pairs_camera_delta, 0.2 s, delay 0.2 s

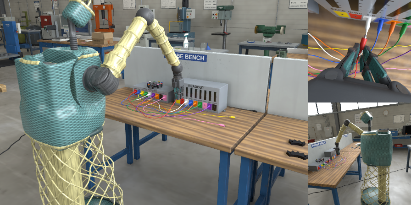R 189 -44 2190, 7 93 36, 71 21 -68, 13. Base. Camera 774, -2 -95 -32

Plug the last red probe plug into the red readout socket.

position x=-1 y=+29 z=+51 rotation rx=+0.4 ry=-8.9 rz=-2.9 grip=-13 | base forward=+0 left=+0 turn_left=+0.0
